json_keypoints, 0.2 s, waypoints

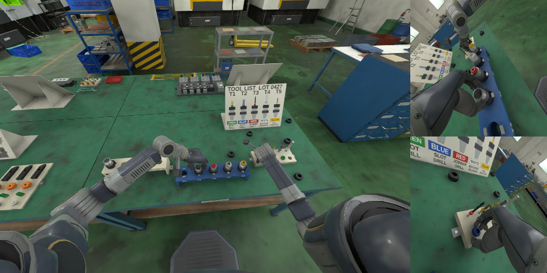R 494 -366 38, 0 0 -100, 65 -76 0, 26, tips 15 27 125, 24 68 125, 6 68 125, -10 40 66, -21 39 60. L 428 0 124, 0 -1 -100, -20 98 -1, 24, tips 15 -29 124, 24 -69 125, 6 -67 125, -10 -43 56, -22 -42 51. Base. Camera 110 -8 740, 64 -6 -77, -9 -100 0
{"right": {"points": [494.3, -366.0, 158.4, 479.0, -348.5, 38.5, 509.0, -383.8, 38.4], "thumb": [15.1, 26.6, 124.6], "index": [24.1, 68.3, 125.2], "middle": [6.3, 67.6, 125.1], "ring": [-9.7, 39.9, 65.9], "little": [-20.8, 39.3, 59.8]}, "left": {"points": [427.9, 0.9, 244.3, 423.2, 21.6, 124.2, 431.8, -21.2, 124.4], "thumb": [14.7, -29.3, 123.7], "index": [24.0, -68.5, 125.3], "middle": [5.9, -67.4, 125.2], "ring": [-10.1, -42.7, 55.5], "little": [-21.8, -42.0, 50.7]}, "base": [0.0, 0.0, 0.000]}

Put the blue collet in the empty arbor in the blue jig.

{"right": {"points": [494.6, -366.0, 158.4, 481.6, -351.3, 38.4, 506.9, -381.0, 38.4], "thumb": [15.2, 31.6, 124.6], "index": [24.1, 64.3, 125.1], "middle": [6.3, 62.6, 125.1], "ring": [-9.7, 40.4, 65.8], "little": [-20.6, 39.3, 60.0]}, "left": {"points": [427.8, 1.2, 243.8, 422.8, 23.2, 123.8, 431.8, -21.9, 123.9], "thumb": [14.7, -27.3, 123.7], "index": [23.0, -70.5, 125.3], "middle": [4.9, -69.4, 125.2], "ring": [-10.6, -42.4, 55.9], "little": [-21.1, -41.2, 51.4]}}
